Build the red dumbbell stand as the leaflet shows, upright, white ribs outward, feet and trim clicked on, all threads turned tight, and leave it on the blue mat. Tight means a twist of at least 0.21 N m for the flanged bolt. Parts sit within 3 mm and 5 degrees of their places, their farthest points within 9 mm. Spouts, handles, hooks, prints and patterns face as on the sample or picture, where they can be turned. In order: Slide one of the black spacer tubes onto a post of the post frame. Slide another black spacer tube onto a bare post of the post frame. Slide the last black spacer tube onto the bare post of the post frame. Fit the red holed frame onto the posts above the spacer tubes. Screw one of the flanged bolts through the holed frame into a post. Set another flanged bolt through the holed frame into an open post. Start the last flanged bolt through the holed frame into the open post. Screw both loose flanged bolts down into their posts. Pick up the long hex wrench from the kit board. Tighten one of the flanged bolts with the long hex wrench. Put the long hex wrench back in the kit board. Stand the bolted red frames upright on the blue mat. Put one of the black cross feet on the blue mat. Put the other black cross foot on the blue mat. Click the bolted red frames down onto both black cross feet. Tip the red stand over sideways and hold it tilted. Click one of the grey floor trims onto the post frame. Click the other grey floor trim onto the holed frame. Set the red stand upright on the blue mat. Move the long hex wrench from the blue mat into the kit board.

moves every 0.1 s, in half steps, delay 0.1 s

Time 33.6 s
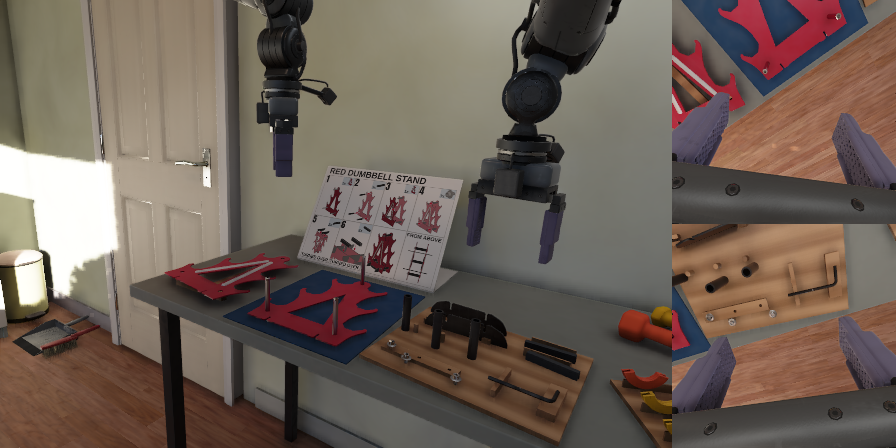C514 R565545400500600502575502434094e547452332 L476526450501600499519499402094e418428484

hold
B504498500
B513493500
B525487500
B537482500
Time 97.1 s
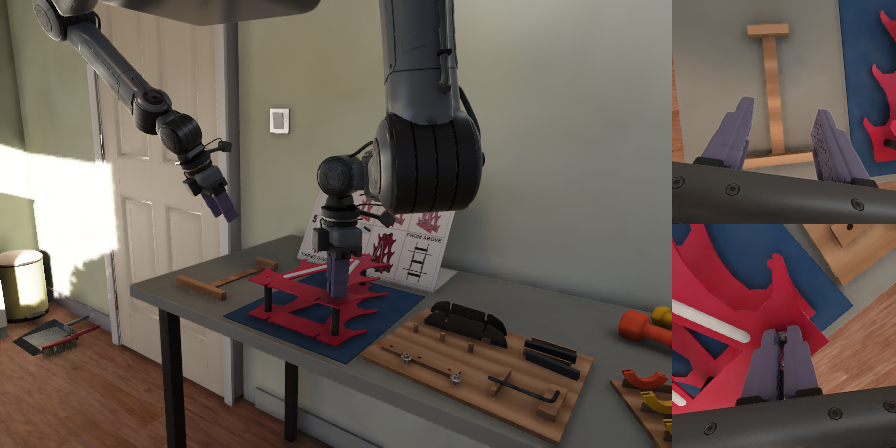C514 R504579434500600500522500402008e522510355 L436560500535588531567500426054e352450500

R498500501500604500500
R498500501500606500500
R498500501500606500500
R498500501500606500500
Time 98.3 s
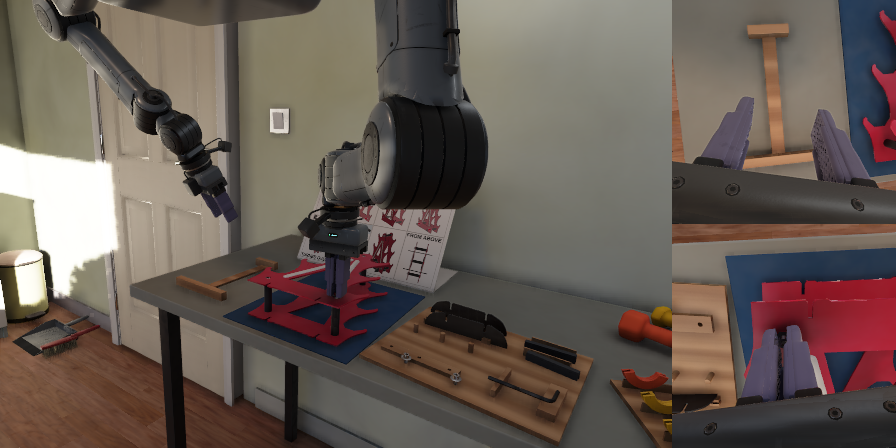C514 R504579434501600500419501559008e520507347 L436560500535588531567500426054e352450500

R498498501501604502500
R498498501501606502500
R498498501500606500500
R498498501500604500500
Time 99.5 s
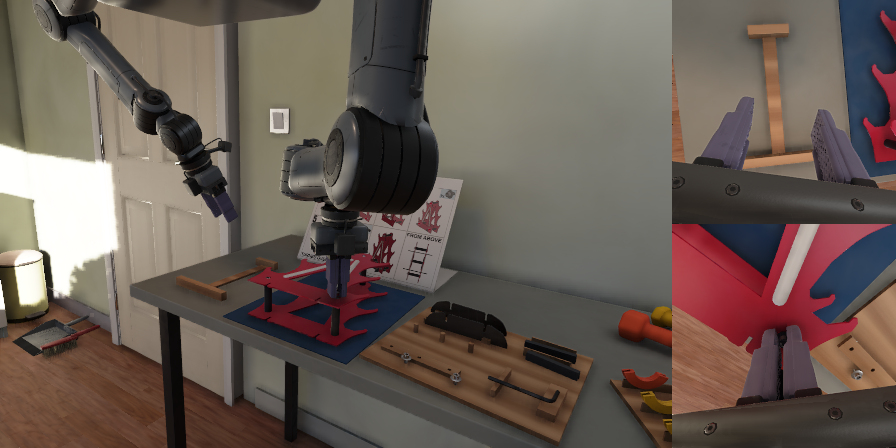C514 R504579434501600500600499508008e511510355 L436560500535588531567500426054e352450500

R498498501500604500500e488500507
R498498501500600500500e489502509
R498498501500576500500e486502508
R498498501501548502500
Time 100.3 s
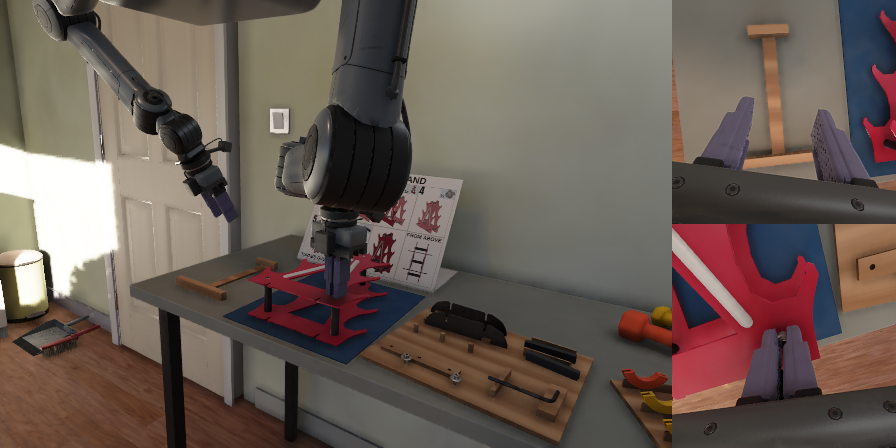C514 R504579434500600500574499433008e506510358 L436560500535588531567500426054e352450500

R500498500500492500510
R500498500500482500508
R500498500500466500500
R501498502500450500500e531500489
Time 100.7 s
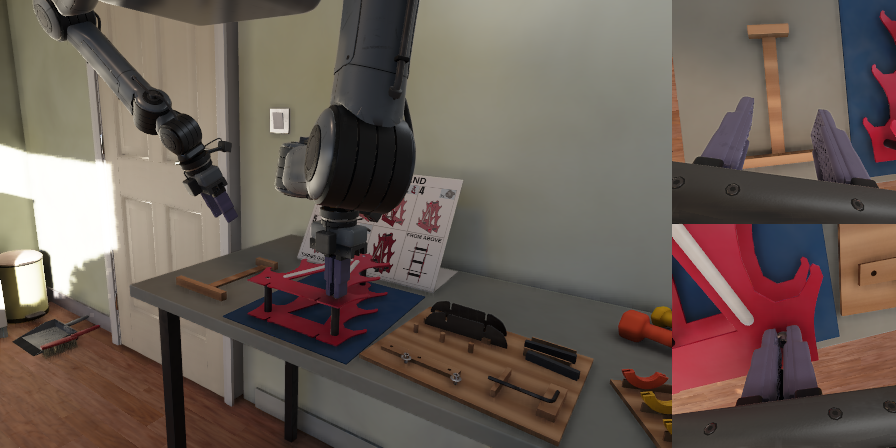C514 R504579434500600500583499444008e508510357 L436560500535588531567500426054e352450500

R499498503500428500500
R502500499500408500500
R501500497500400500500
R499500498498398501500
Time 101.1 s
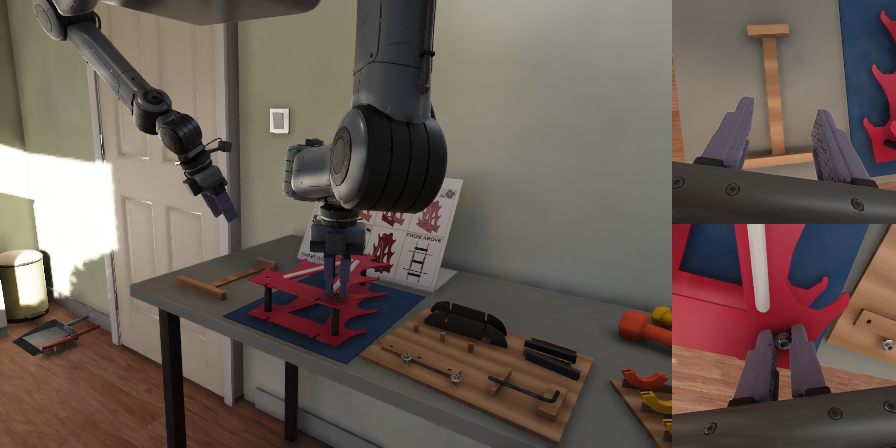C514 R504579434501600500600499506016e515510353 L436560500535588531567500426054e352450500

R500500500498398501500
R501500502501400502500
R500500500501400502500
R499500498500398500500
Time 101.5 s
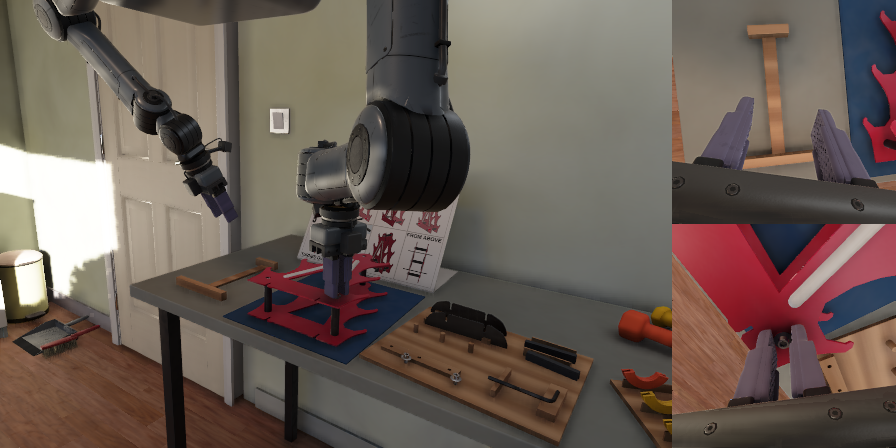C514 R504579434500600500567500575016e518508349 L436560500535589531567500426054e352450500

R500500500500398500500
R500500500501398502500
R498500501501398502500
R500498500500400500500
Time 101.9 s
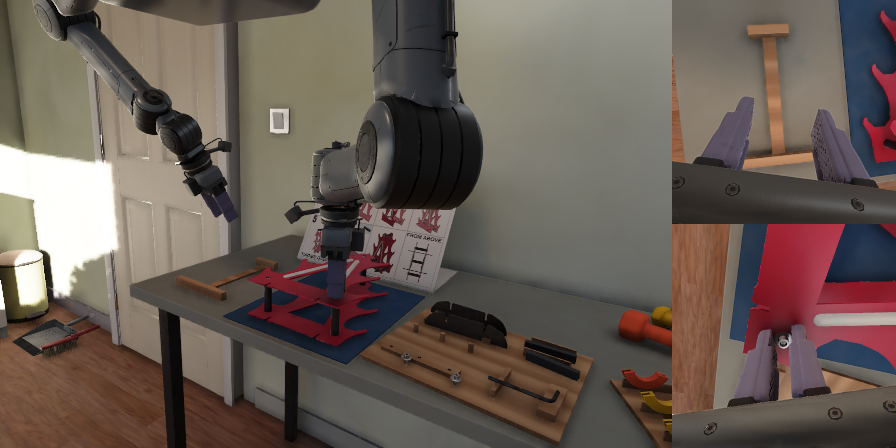C514 R504579434500600500494500600016e519507347 L436560500535589531567500426054e352450500

R500498500500400500500
R500500500500398500500
R498500501500398500500
R500500500498398501500
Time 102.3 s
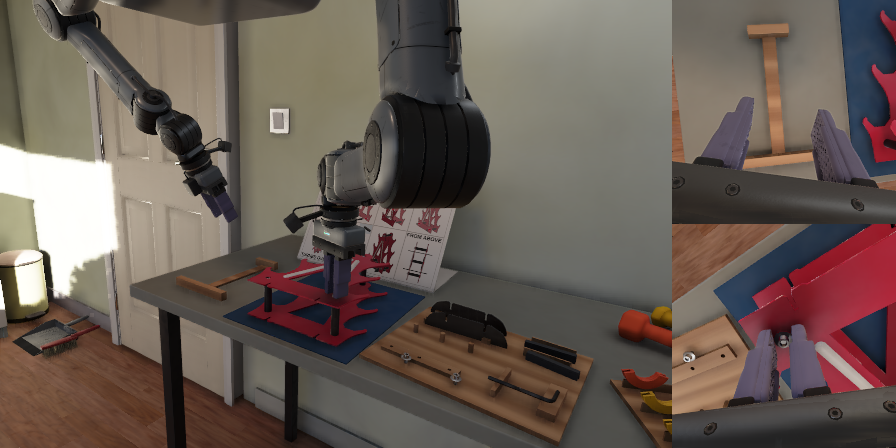C514 R504579434501600500425500566016e521507346 L436560500535588531567500426054e352450500

R500500500498398501500
R498500501500400500500
R500500500500400500500
R502500499500398500500
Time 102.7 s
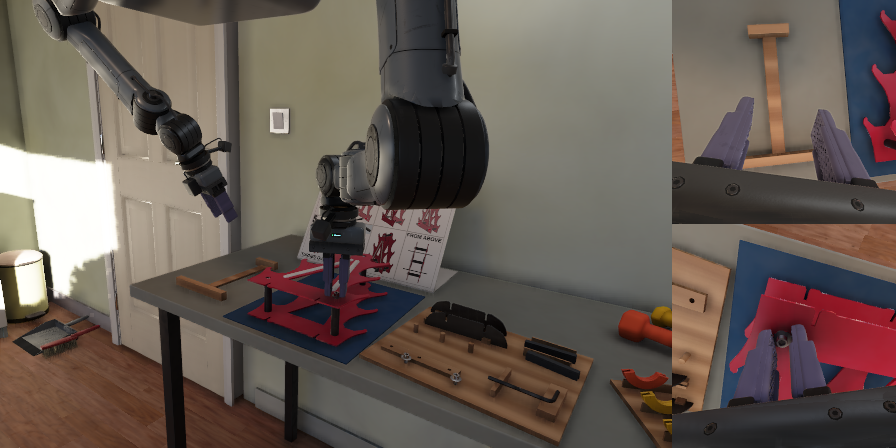C514 R504579434501600500400501495016e521508348 L436560500535588531567500426054e352450500

R498500501500398500500e501508521
R500500500500398500500
R500500500498398501500
R499500498498400501500
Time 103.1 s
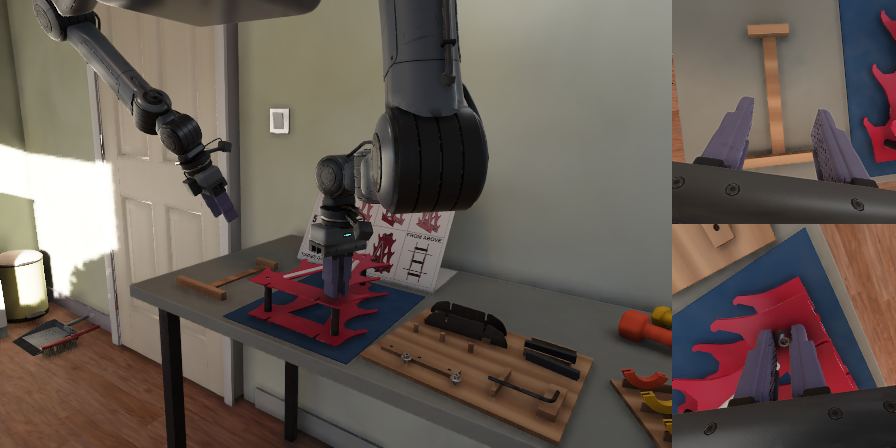C514 R504579434500600500434500425016e522509352 L436560500535588531567500426054e352450500

R498500501500400500500
R502500499500398500500
R502502499500398500500e512502523
R498502501500404500500e503500510
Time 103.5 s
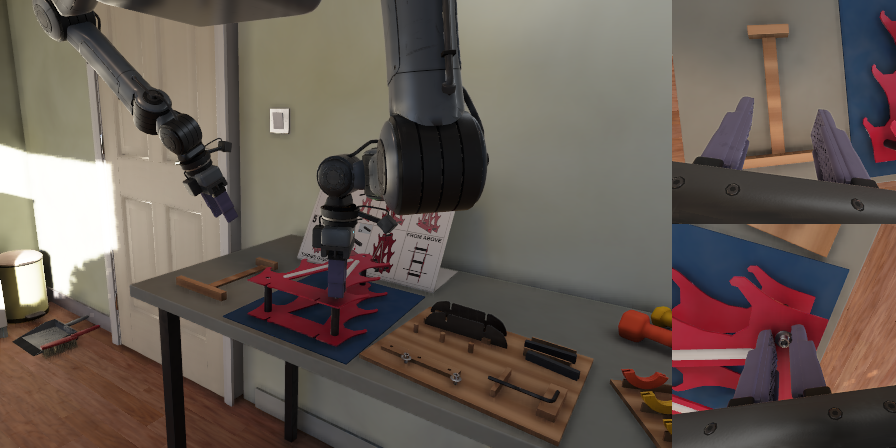C514 R504579434500600500506500400016e525510357 L436560500535588531567500426054e352450500

R499502498500428500500
R498502497498454501500e500498500
R500500500500478500500
R497500499
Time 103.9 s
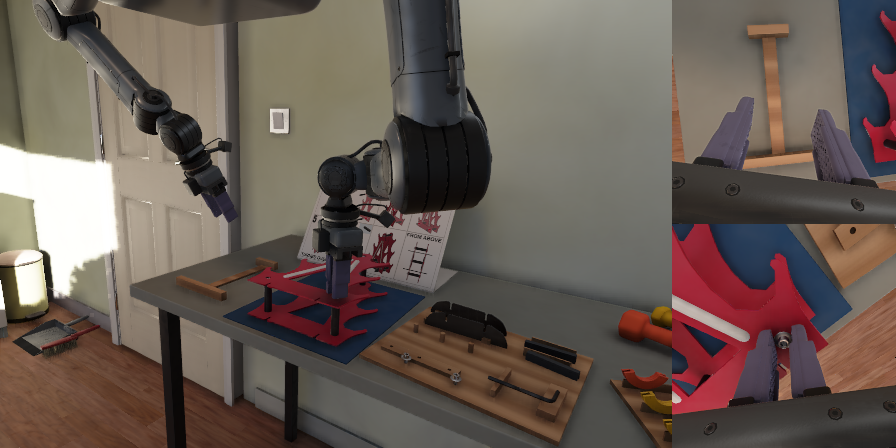C514 R503579434500600500543500410016e526510358 L436559500535588531567500426054e352450500

hold
hold
R500500500500508500484
R500500500500516500500
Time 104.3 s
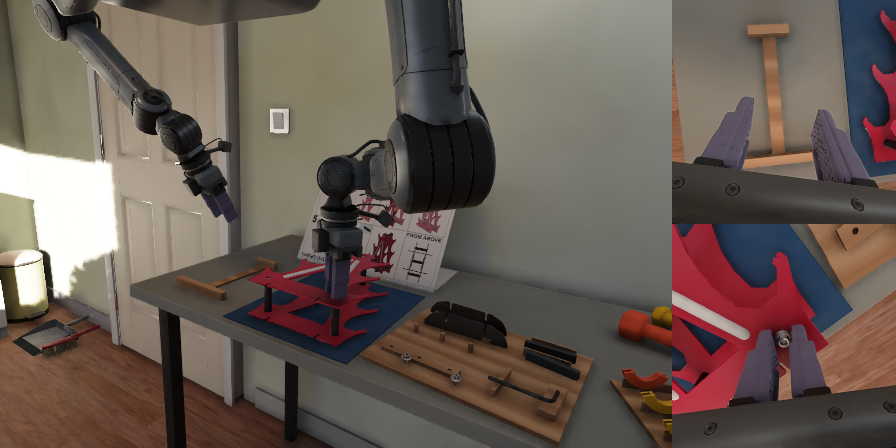C514 R504579434500600500541500409016e526510357 L436560500535588531567500426054e352450500

R500500500500532500500
R500500500500550500500
R500500500500572500500
R500500500500592500500
